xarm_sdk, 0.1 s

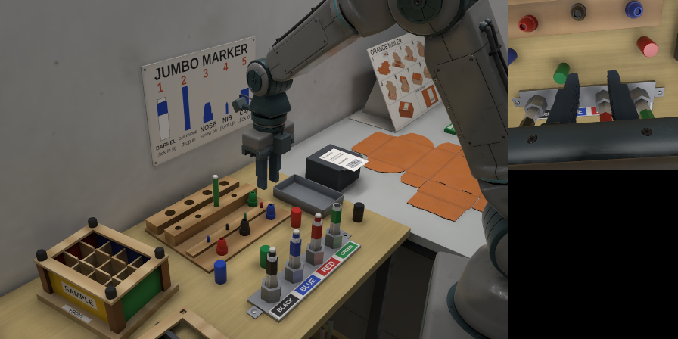R 521 -110 155, -1 1 -100, -30 -95 0, 28. Camera 204 667 652, 36 -79 -49, -91 -41 0
arm.set_servo_cartesian([521.1, -109.7, 154.7, -179.8, 0.6, -17.5])
arm.set_gripper_position(215)

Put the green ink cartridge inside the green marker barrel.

arm.set_servo_cartesian([577.3, -121.4, 148.6, -180.0, 0.3, -17.5])
